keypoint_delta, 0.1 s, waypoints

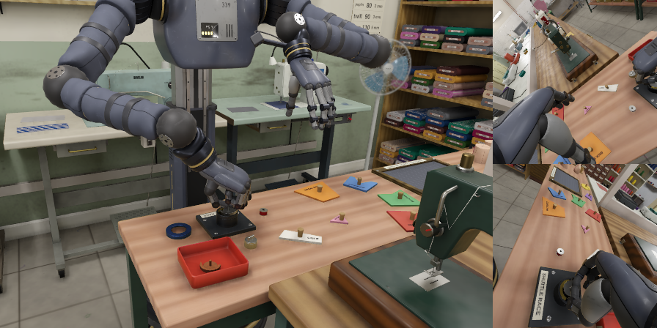R -20 392 728, -1 99 12, 99 0 12, 0, tips 17 37 106, 19 52 107, 7 44 68, -10 42 60, -22 41 54. L 141 221 875, 0 100 0, -44 0 90, 96, tips 15 12 123, 21 -106 124, 4 -106 125, -13 -107 122, -28 -104 102. Camera 434, 1 36 93, 100 -4 0

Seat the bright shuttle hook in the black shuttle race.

R500504499504500494504500494t501502499i500498499m500500500r500500499l500500500 L500500500
